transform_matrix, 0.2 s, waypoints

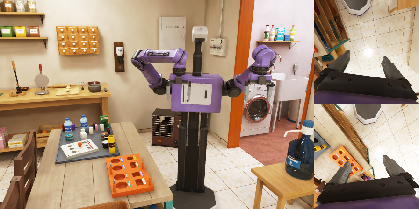R 476 -107 1215, 0 0 -100, 0 100 0, 94. L 519 275 1231, 0 0 -100, 0 100 0, 94. Base. Camera 1688 -77 1534, -95 -11 -29, -12 99 0
right matrix: -1.000 0.002 0.002 0.476 0.002 1.000 -0.001 -0.107 -0.002 -0.001 -1.000 1.215; gripper: 0.094
left matrix: -1.000 0.000 0.000 0.519 0.000 1.000 -0.002 0.275 0.000 -0.002 -1.000 1.231; gripper: 0.094
base: 0.000 0.000 0.000

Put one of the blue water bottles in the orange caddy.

right matrix: -1.000 0.002 0.001 0.476 0.002 1.000 0.002 -0.110 -0.001 0.002 -1.000 1.214
left matrix: -1.000 0.000 -0.001 0.520 0.000 1.000 0.001 0.272 0.001 0.001 -1.000 1.231
base: 0.058 -0.003 -0.112
